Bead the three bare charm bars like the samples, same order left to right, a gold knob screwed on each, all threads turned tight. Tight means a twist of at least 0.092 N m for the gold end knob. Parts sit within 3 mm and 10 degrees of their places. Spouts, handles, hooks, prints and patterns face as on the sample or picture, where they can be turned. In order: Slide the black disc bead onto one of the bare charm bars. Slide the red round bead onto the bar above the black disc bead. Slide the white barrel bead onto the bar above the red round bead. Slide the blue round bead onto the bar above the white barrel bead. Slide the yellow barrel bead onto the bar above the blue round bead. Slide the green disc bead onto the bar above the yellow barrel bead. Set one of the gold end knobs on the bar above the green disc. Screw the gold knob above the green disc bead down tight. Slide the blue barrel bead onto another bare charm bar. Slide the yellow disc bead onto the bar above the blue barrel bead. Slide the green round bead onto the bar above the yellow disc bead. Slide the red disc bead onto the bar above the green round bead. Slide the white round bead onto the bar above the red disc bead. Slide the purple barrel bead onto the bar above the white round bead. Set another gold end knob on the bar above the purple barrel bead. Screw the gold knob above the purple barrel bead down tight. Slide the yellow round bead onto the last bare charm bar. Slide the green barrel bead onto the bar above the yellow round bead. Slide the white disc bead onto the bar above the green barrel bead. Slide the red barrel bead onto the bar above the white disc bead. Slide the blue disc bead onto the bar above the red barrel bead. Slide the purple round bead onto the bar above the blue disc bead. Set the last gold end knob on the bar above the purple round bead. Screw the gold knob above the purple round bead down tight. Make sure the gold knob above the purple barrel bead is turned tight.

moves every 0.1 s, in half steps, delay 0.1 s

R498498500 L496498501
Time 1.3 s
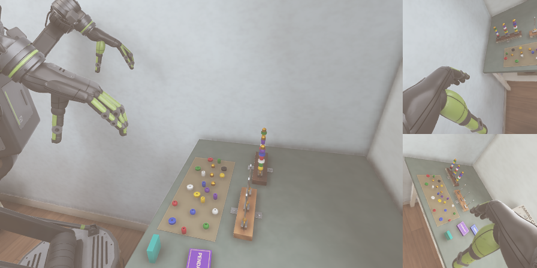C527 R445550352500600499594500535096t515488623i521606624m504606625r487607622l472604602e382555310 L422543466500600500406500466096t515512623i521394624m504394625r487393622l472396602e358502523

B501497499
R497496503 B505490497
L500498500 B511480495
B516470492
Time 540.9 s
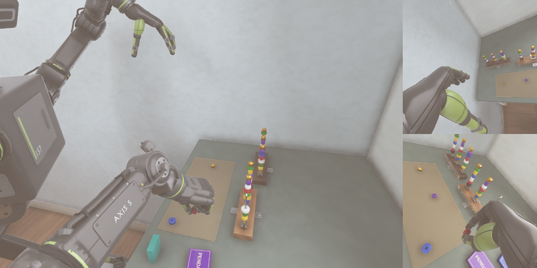C527 R497609362492598516592501540002t515535625i516559626m507544570r490541562l479540556e446564275 L464528441500600500403500477096t515512623i521394624m504394625r487393622l472396602e397508494

R575436501e534482532
R582442501e536484538
R584450502
R578464503
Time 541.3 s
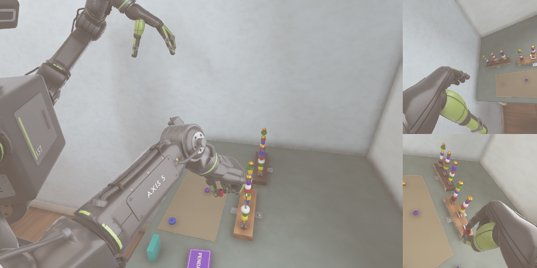C527 R515597363492598516592501540002t515535625i516559626m507544570r490541562l479540556e453560283 L464528441500600500403500477096t515512623i521394624m504394625r487393622l472396602e397508493

R565478501
R545488500
R524492502
R509496501t501504499
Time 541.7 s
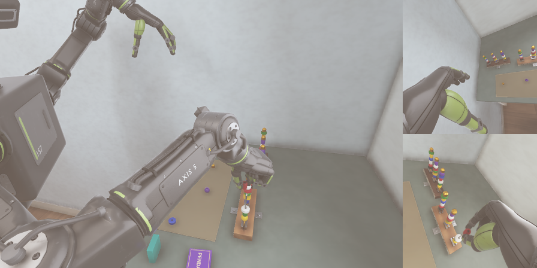C527 R526594363492598516592501540002t515535625i516559626m507544570r490541562l479540556e458560289 L464528442500600500403500477096t515512623i521394624m504394625r487393622l472396602e397508494

hold
hold
hold
hold
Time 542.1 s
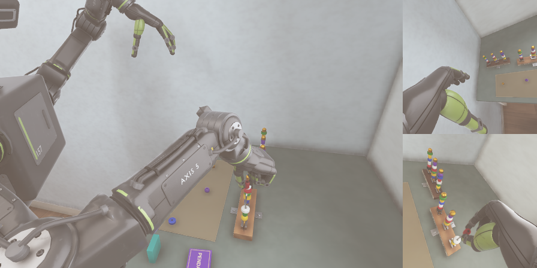C527 R526594363492598516592501540002t515535625i516559626m507544570r490541562l479540556e458560289 L464528441500600500403500477096t515512623i521394624m504394625r487393622l472396602e397508494

R497506499501500497500
R497514499
R498518501501500497500
R498518501
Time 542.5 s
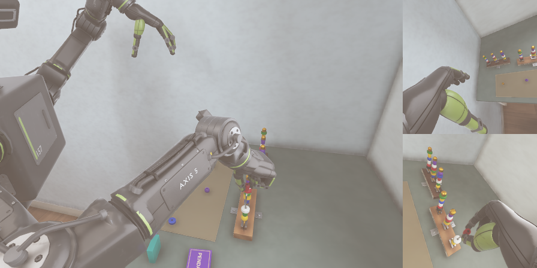C527 R526597363493598517592499540002t515535625i516559626m507544570r490541562l479540556e457561288 L464528441500600500403500477096t515512623i521394624m504394625r487393622l472396602e397508494

R498516501
R498514501
R498520501
R497530499
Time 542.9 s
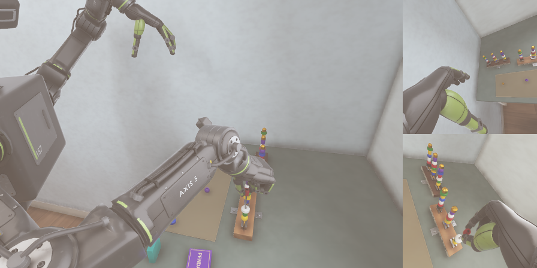C527 R526601363494598517592499540002t515535625i516559626m507544570r490541562l479540556e457563288 L464528441500600500403500477096t515512623i521394624m504394625r487393622l472396602e397508494

R497538499
R498542501
R498532501
R498518501t501503499i500497499e500500500
